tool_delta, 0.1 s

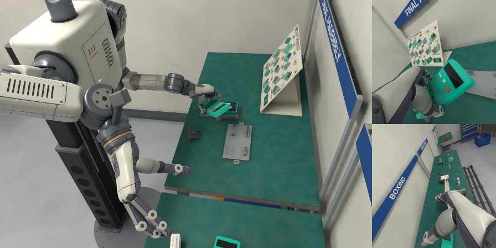R -62 458 299, 81 56 -15, -33 23 -92, 96, tips 15 -12 123, 21 106 124, 4 106 125, -13 107 122, -28 104 102. L 41 842 1022, 29 96 -3, -83 23 -51, 50, tips 15 -2 125, 15 -90 126, 6 -45 63, -10 -43 56, -22 -42 51. Camera 961, -6 68 73, 100 9 0

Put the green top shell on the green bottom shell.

R500500500 L484484502498496482484t500486500i501513500m500501500r500500500l500500500
